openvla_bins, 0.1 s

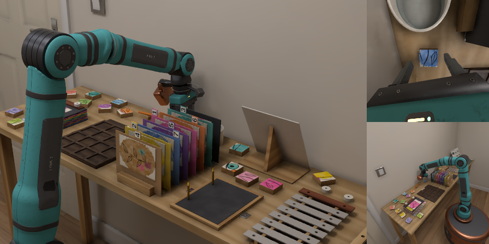R 8 8 1904, 9 93 35, -52 35 -78, 79. Camera 817, 0 -92 -40

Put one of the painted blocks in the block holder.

128 131 130 128 128 128 183
